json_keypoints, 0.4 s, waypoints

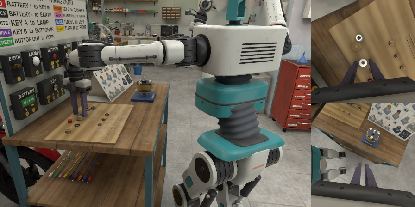R 422 -26 1089, 7 29 -96, 97 -23 0, 14. L 394 581 840, 0 0 -100, -77 -64 0, 44. Base. Camera -633 664 1264, 85 -40 -36, -42 -91 1
{"right": {"points": [413.2, -60.6, 1203.8, 405.6, -22.5, 1089.1, 438.3, -30.3, 1089.2]}, "left": {"points": [394.0, 580.8, 960.0, 369.6, 560.5, 839.9, 418.8, 601.8, 840.1]}, "base": [0.0, 0.0, 0.000]}

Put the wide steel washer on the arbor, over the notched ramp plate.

{"right": {"points": [413.2, -60.5, 1203.7, 405.5, -22.4, 1089.0, 438.2, -30.2, 1089.1]}, "left": {"points": [393.9, 580.7, 959.0, 376.1, 565.9, 838.9, 412.3, 596.3, 839.1]}}
